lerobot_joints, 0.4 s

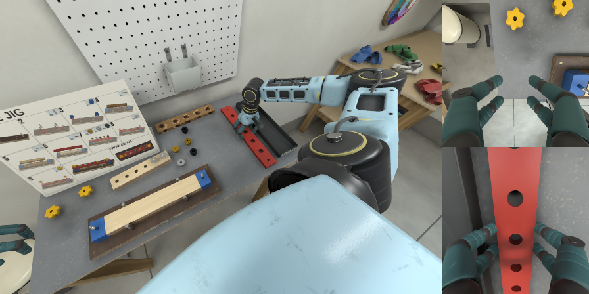R joints 51 85 -73 103 81 -69 -58, 395 -440 17, 0 0 -100, 21 98 0, 50, tips 19 -33 130, 19 34 131, -19 34 131, -19 -32 131. L joints 112 70 -121 108 -86 77 -67, 444 333 123, 0 0 -100, -22 -98 0, 38, tips 19 27 131, 19 -27 131, -19 -27 131, -19 27 131. Torso joints 688. Base. Camera 108 -47 577, 43 -37 -82, -64 -76 0
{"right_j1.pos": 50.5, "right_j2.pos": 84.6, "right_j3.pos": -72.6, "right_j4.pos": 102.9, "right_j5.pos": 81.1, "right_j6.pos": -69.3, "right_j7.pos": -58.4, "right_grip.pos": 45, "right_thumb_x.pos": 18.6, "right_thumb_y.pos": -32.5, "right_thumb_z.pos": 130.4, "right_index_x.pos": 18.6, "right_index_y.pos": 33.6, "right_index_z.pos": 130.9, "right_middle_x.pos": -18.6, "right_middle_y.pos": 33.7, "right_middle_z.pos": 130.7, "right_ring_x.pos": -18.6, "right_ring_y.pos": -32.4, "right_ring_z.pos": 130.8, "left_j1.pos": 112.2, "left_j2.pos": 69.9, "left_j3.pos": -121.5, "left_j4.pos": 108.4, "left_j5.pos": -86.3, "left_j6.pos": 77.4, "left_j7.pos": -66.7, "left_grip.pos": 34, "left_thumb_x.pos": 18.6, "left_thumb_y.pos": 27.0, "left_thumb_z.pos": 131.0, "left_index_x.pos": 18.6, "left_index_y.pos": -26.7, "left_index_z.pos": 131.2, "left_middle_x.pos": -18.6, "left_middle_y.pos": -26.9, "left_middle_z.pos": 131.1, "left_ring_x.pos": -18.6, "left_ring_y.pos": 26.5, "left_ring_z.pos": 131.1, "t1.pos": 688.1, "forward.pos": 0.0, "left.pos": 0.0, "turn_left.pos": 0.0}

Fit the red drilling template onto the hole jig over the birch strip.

{"right_j1.pos": 55.3, "right_j2.pos": 87.8, "right_j3.pos": -67.2, "right_j4.pos": 111.5, "right_j5.pos": 84.2, "right_j6.pos": -79.3, "right_j7.pos": -58.9, "right_grip.pos": 31, "right_thumb_x.pos": 18.6, "right_thumb_y.pos": -15.3, "right_thumb_z.pos": 126.7, "right_index_x.pos": 18.6, "right_index_y.pos": 5.7, "right_index_z.pos": 123.2, "right_middle_x.pos": -18.6, "right_middle_y.pos": 6.1, "right_middle_z.pos": 123.7, "right_ring_x.pos": -18.6, "right_ring_y.pos": -6.1, "right_ring_z.pos": 123.9, "left_j1.pos": 112.2, "left_j2.pos": 70.0, "left_j3.pos": -121.5, "left_j4.pos": 108.4, "left_j5.pos": -86.3, "left_j6.pos": 77.4, "left_j7.pos": -66.7, "left_grip.pos": 34, "left_thumb_x.pos": 18.6, "left_thumb_y.pos": 26.6, "left_thumb_z.pos": 131.0, "left_index_x.pos": 18.6, "left_index_y.pos": -27.1, "left_index_z.pos": 131.2, "left_middle_x.pos": -18.6, "left_middle_y.pos": -26.8, "left_middle_z.pos": 131.4, "left_ring_x.pos": -18.6, "left_ring_y.pos": 26.9, "left_ring_z.pos": 131.2, "t1.pos": 688.3, "forward.pos": 0.1, "left.pos": 0.0, "turn_left.pos": 0.0}
